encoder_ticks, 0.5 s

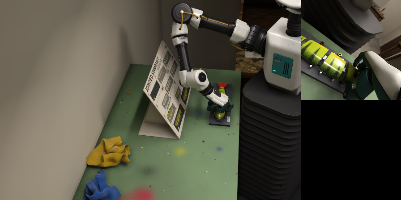R joints -39 118 126 -41 39 65, 245 -201 30, 1 3 -100, -47 88 2, 28, tips 15 18 107, 16 77 108, 6 45 62, -10 43 56, -22 42 51. Torso joints 270. Base. Camera 1463 482 1226, -57 -53 -63, -64 76 -5
1605,3387,3477,1583,2492,2790,28,15,18,107,16,77,108,6,45,62,-10,43,56,-22,42,51,270,0,0,2048

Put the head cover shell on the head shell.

1594,3390,3476,1587,2482,2781,13,14,29,103,18,65,104,6,44,63,-10,44,56,-21,41,51,270,0,0,2048
